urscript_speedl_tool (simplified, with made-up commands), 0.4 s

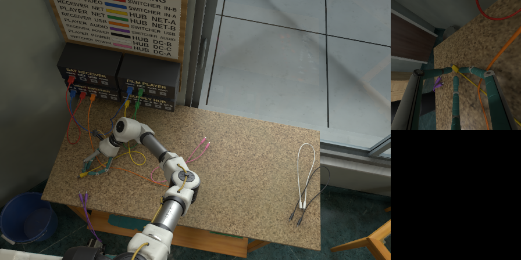R -349 1385 469, -62 69 -38, 59 72 36, 19, tips 0 -18 199, 13 8 200, -13 8 200. Base. Camera 1419, 8 89 44, 100 -8 0

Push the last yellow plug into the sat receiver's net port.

speedl(in_tool([0.001, 0.016, 0.031, -0.01, -0.01, -0.01]), a=5)
rq_move(227)
set_thumb([0.000, 0.000, 0.000])
set_index([0.000, 0.000, 0.000])
set_middle([0.000, 0.000, 0.000])
set_base([0.000, 0.000, 0.000])
